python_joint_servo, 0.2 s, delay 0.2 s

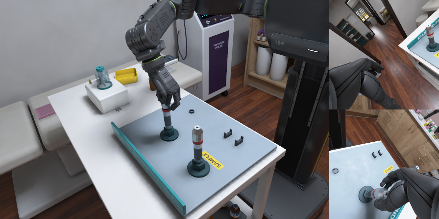R joints 102 23 -109 61 126 -77 -75, 590 -119 152, 8 -27 -96, -28 92 -29, 32, tips 13 17 105, 20 62 106, 5 62 105, -9 34 55, -18 34 49. L joints -22 114 30 122 84 -58 51, 482 303 245, 0 0 -100, -100 0 0, 81, tips 13 10 103, 18 -89 104, 3 -89 105, -11 -90 102, -24 -88 86. Torso joints 714. Base. Camera 898 385 540, -42 -70 -58, -82 57 -10
right.servo_j([1.782, 0.395, -1.900, 1.067, 2.206, -1.347, -1.306])
right.gripper.move(0.032)
right.move_thumb(0.013, 0.017, 0.105)
right.move_index(0.020, 0.062, 0.106)
right.move_middle(0.005, 0.062, 0.105)
right.move_ring(-0.009, 0.034, 0.055)
right.move_little(-0.018, 0.034, 0.049)
left.servo_j([-0.383, 1.986, 0.532, 2.122, 1.469, -1.007, 0.886])
left.gripper.move(0.081)
left.move_thumb(0.013, 0.010, 0.103)
left.move_index(0.018, -0.089, 0.104)
left.move_middle(0.003, -0.089, 0.105)
left.move_ring(-0.011, -0.090, 0.102)
left.move_little(-0.024, -0.088, 0.086)
torso.move(0.714)
base.move(0.000, 0.000, 0.000)

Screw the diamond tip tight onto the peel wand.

right.servo_j([1.983, 0.161, -2.394, 1.001, 2.550, -1.433, -2.366])
right.move_index(0.020, 0.061, 0.105)
right.move_ring(-0.009, 0.033, 0.056)
right.move_little(-0.018, 0.033, 0.050)
